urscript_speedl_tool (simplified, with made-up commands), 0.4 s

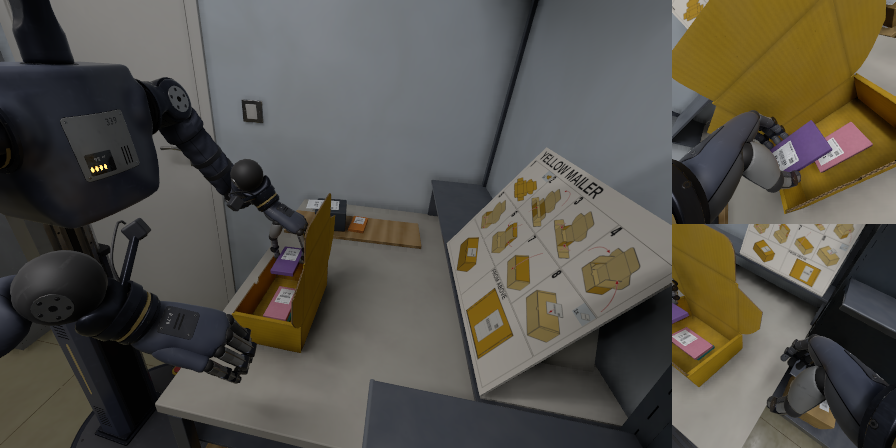R -160 394 331, 0 94 34, 100 0 0, 59, tips 15 10 124, 21 84 125, 4 84 125, -13 85 121, -28 87 109. L -94 445 665, 0 100 0, -98 0 20, 50, tips 15 -12 125, 21 -78 126, 4 -78 125, -13 -77 122, -27 -74 109. Base. Camera 564, 2 47 88, 100 -4 0

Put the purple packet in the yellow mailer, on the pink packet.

right: speedl(in_tool([0.000, 0.000, 0.000, 0.00, 0.00, 0.00]), a=5)
right: rq_move(98)
right: set_thumb([0.000, 0.000, 0.000])
right: set_index([0.000, 0.000, 0.000])
right: set_middle([0.000, 0.000, 0.000])
right: set_ring([0.000, 0.000, 0.000])
right: set_little([0.000, 0.000, 0.000])
left: speedl(in_tool([0.112, -0.002, 0.105, 0.00, 0.00, 0.00]), a=5)
left: rq_move(160)
left: set_thumb([0.000, 0.000, 0.000])
left: set_index([0.000, 0.000, 0.000])
left: set_middle([0.000, 0.000, 0.000])
left: set_ring([0.000, 0.000, 0.000])
left: set_little([0.000, 0.000, 0.000])
set_base([0.000, 0.000, 0.000])
